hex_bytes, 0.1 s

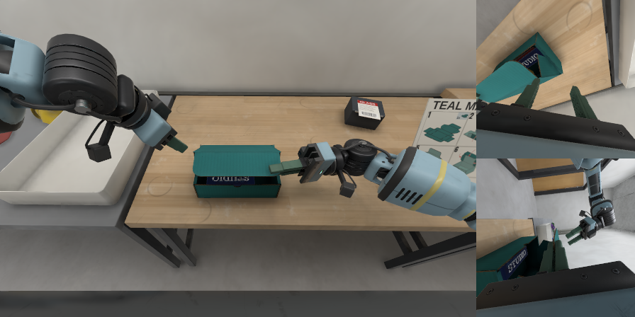R 85 351 259, -98 2 -18, 0 -99 -13, 2. L -151 297 311, 19 89 42, -70 -18 69, 60. Base. Head 0 50. Camera 1317, 0 77 64, 100 0 0

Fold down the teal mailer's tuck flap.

80A7C58018338006E5F8D78D79F80F89287A91D636800800800800800
